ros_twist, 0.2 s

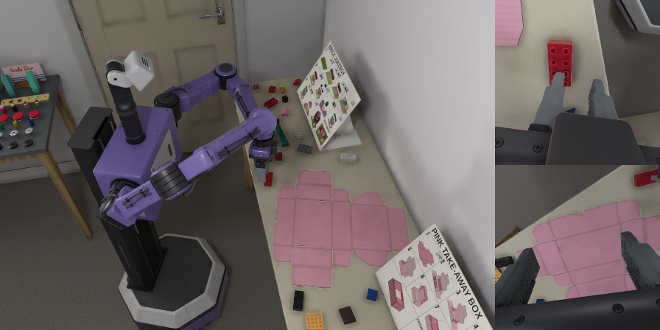R 489 7 315, 0 0 -100, 0 100 0, 94. L 439 210 72, 0 0 -100, -100 7 0, 31. Base. Camera 701 -1010 1479, -17 65 -74, 98 20 -5

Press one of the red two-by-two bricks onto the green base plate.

right_twist: {linear: {x: 0.000, y: 0.000, z: 0.000}, angular: {x: 0.00, y: 0.00, z: 0.00}}
right_gripper: {position: 0.094}
left_twist: {linear: {x: 0.060, y: 0.174, z: -0.020}, angular: {x: 0.00, y: 0.00, z: 0.32}}
left_gripper: {position: 0.039}
cmd_vel: {linear: {x: 0.000, y: 0.000}, angular: {z: 0.00}}
